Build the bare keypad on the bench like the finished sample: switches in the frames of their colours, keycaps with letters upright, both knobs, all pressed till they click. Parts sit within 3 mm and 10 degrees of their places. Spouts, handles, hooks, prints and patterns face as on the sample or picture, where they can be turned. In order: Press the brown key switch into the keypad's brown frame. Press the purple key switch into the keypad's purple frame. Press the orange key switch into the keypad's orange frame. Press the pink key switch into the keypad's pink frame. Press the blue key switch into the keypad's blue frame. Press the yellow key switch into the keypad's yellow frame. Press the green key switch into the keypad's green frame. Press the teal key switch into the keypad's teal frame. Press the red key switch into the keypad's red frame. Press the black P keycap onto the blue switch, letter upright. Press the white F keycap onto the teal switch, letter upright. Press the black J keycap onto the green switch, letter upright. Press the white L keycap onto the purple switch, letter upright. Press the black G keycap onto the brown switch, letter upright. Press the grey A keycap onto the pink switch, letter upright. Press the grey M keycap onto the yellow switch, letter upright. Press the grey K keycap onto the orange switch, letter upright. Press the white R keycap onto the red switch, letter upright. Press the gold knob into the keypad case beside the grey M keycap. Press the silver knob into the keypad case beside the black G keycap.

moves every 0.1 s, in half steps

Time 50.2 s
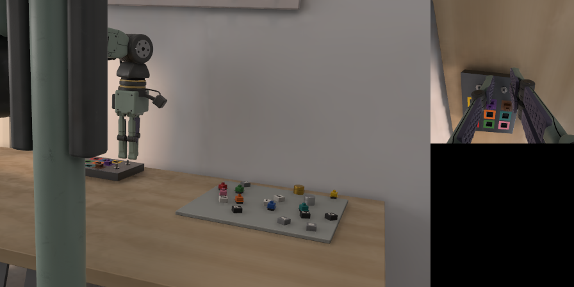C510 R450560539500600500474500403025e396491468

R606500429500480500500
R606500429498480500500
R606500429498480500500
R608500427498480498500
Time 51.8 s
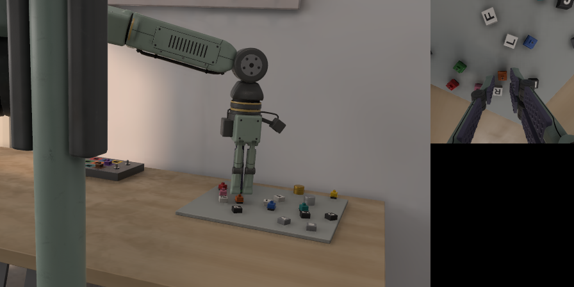C510 R515566495500600500515500401025e428486479

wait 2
R500504500500498500500
R500510500
R500516500500498500500
R500518500
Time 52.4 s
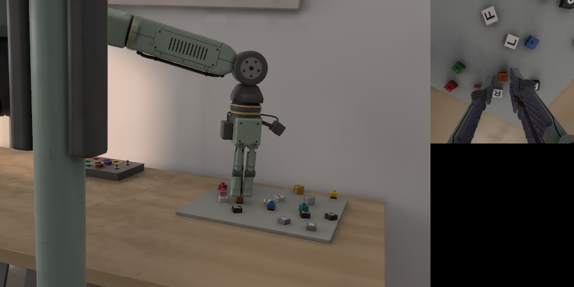C510 R515567495500600500517500401025e428487479

R500516498
R500512498
R500506500
hold
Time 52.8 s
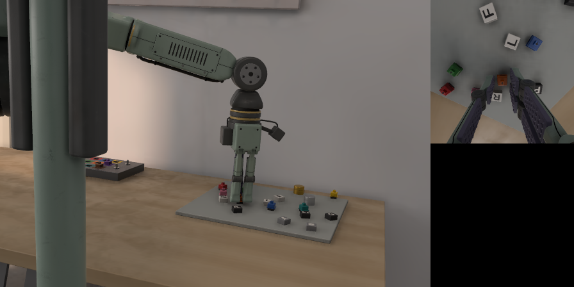C510 R515570494500600500517500401025e429488480

hold
hold
R500500500500500500475
hold
hold
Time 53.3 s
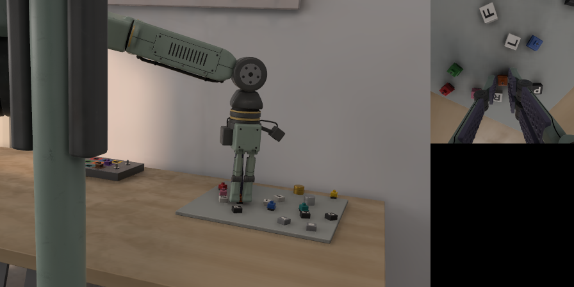C510 R515570494500600500517500401016e429488480

hold
hold
hold
hold
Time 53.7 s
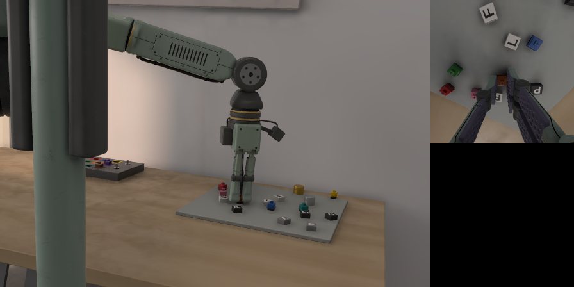C510 R515570494500600500517500401014e429488480

hold
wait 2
R500486500
R500470502
R489454507
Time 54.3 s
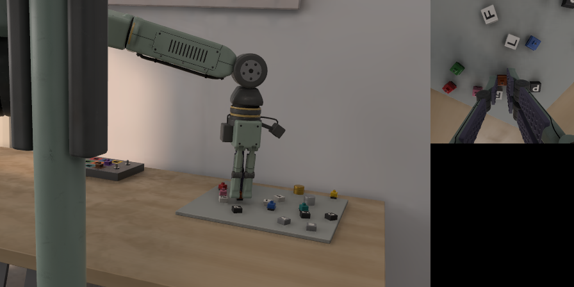C510 R515567495500600500517500401014e428487479

R474450517500504500500
R447464534500510500500
R425484549498514500500
R405498565498516500500
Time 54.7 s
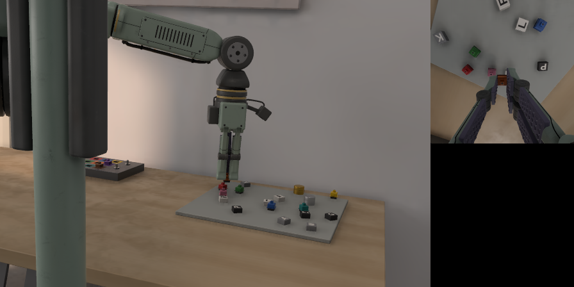C510 R506560501500600500511500401014e420484477

R390500573500518500500
R384500576500520500500
R381500578500520500500
R386500574500520502500
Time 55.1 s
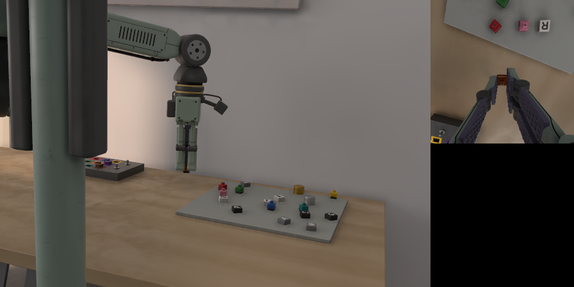C510 R483560516501600499497499400014e405486472

R386500576502520502500
R386500576502520500500
R384502576502520500500
R382500576502520500500
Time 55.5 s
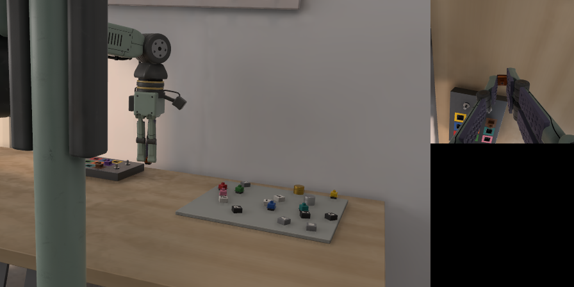C510 R459560532500600500483500401014e396490468

R388500575500520502500
R390502575500520502500
R395506569502518502500
R412516558502514500500
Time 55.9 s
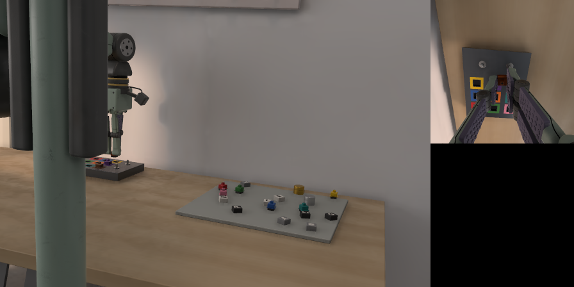C510 R436560547500600499470499405014e394494467

R434524544502512500500
R465526526
R484520512502504502500
R498510504
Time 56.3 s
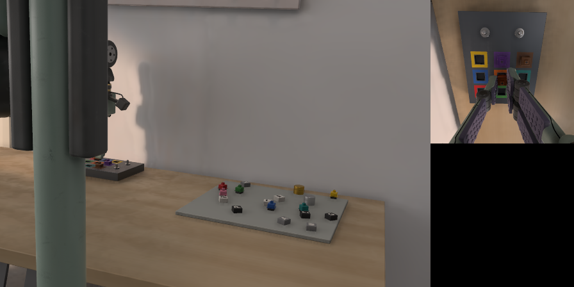C510 R426565553500600500465500406014e395498469

hold
hold
hold
R500502500
R500506500
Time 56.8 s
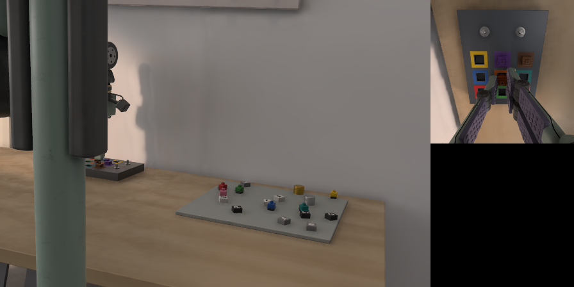C510 R426565553500600500465500406014e395498469

R500508500
R500510500
R500510500
R500512500
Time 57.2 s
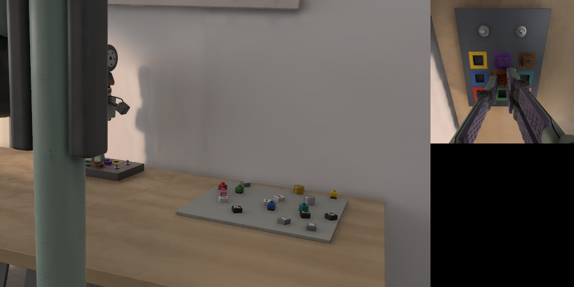C510 R426567553500600500465500406014e395499469

hold
hold
R500512500
R500518500
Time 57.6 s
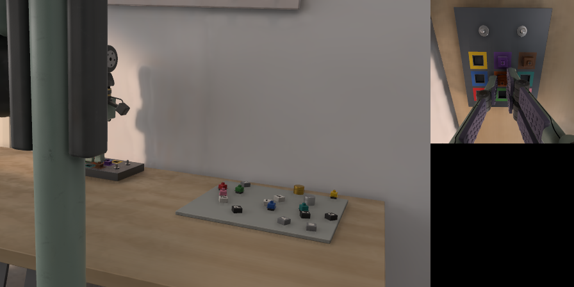C510 R426568553500600500465500406014e395499469

R500524500
R500528500
hold
hold
R500518500
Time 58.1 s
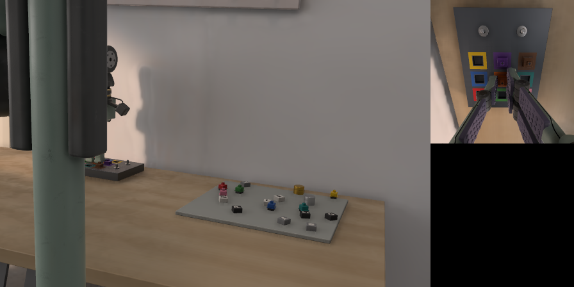C510 R426568553500600501465500406014e395499469

R500510500
R500502500
R500498500
R500496500
hold
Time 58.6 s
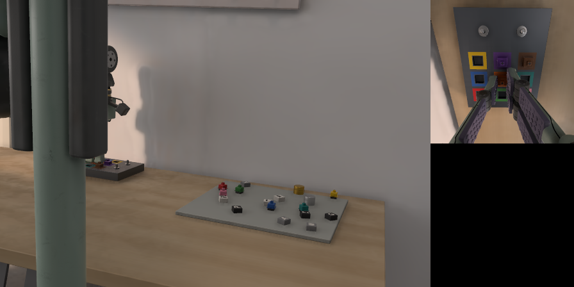C510 R426568553500600500465500406014e395499469

hold
R500496500500500500511
hold
hold
hold
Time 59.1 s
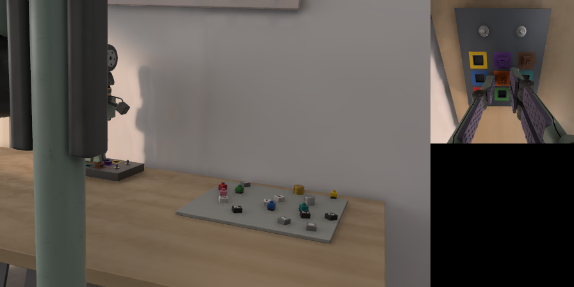C510 R426567553500600500465500406025e395499469

hold
hold
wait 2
R500486500
R502472500
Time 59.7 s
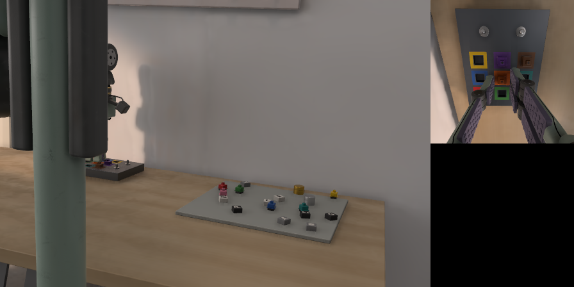C510 R426565553500600500465500406025e395498469

R511464495500492500500
R524468487500484500500
R548480472500468500500
R568494458500454500500
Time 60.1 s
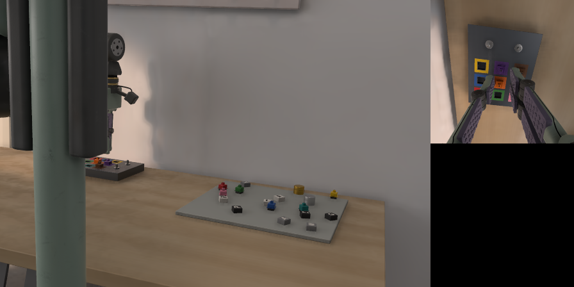C510 R433560549500600500480500402025e395494468

R589500447500440500500
R598500442500432500500
R604500438500428500500
R605500436498428498500
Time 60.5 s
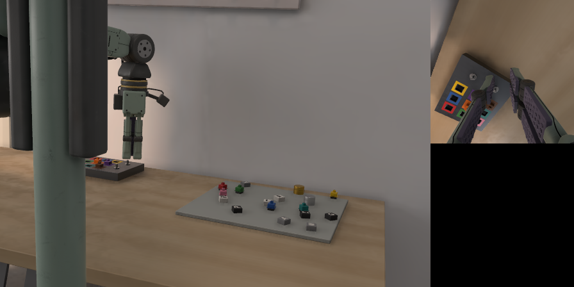C510 R453560537499600501527501404025e396490468

R605500436498428498500
R607500437498426500500
R607500437500426500500
R603500436500428500500
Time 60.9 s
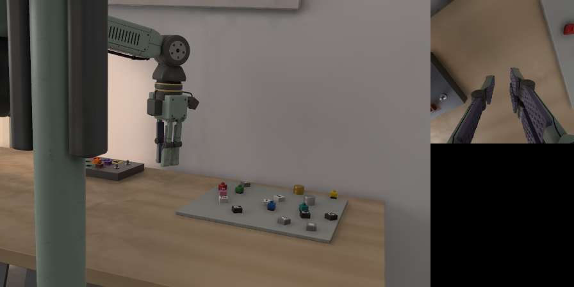C510 R475560524499600500570501429025e403485470

R602500438500430498500
R605500436500428498500e561470516
R602502440500430500500e560488520
R594504443498434500500e556510523
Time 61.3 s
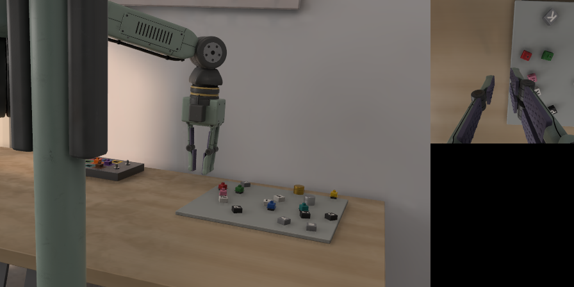C510 R496560511499600500596501471025e414480474

R580514454498444498500e548516520
R559524463500458498500e540512515
R535524478500474500500e527508509
R515520492500488500500
